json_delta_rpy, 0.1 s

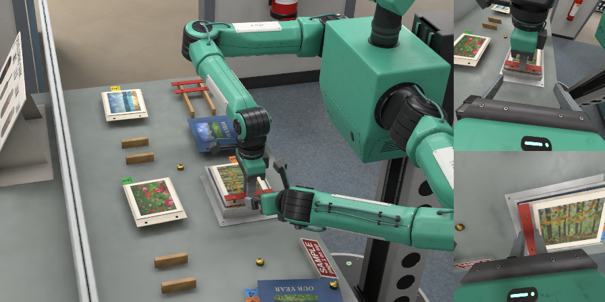R 438 110 68, -1 1 -100, -2 -100 -1, 20. L 416 215 124, -1 -84 -54, -100 1 0, 110. Base. Camera 924 1451 1170, -25 -79 -57, -96 28 3

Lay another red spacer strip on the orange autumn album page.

{"right": {"position": {"x": -0.5, "y": 0.0, "z": -1.4}, "rotation": {"roll": 0.0, "pitch": 0.0, "yaw": 0.3}, "grip": 0.00}}
